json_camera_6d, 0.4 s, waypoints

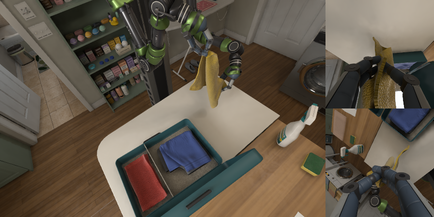R 166 -225 615, 50 65 58, -81 10 58, 0, tips 0 -2 144, 12 -6 144, -12 3 147. L 346 -116 922, -41 78 47, 39 62 -68, 0, tips 0 9 146, 12 -5 148, -12 -5 147. Base. Camera 895, -13 -58 -81
{"right": {"position": [0.166, -0.225, 0.615], "rotation": [-0.323, 0.756, -0.569, -0.805, 0.097, 0.585], "gripper": 0.000, "thumb": [0.000, -0.002, 0.144], "index": [0.012, -0.006, 0.144], "middle": [-0.012, 0.003, 0.147]}, "left": {"position": [0.346, -0.116, 0.922], "rotation": [0.822, 0.100, 0.561, 0.391, 0.618, -0.682], "gripper": 0.000, "thumb": [0.000, 0.009, 0.146], "index": [0.012, -0.005, 0.148], "middle": [-0.012, -0.005, 0.147]}, "base": [0.000, 0.000, 0.000]}

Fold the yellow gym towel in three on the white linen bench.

{"right": {"position": [0.145, -0.218, 0.625], "rotation": [-0.322, 0.757, -0.568, -0.811, 0.089, 0.579], "gripper": 0.000, "thumb": [0.000, 0.027, 0.122], "index": [0.012, -0.025, 0.131], "middle": [-0.012, -0.026, 0.130]}, "left": {"position": [0.363, -0.166, 0.923], "rotation": [0.902, 0.016, 0.431, 0.330, 0.617, -0.714], "gripper": 0.000, "thumb": [0.000, -0.026, 0.122], "index": [0.012, 0.023, 0.130], "middle": [-0.012, 0.021, 0.131]}, "base": [0.000, 0.000, 0.000]}
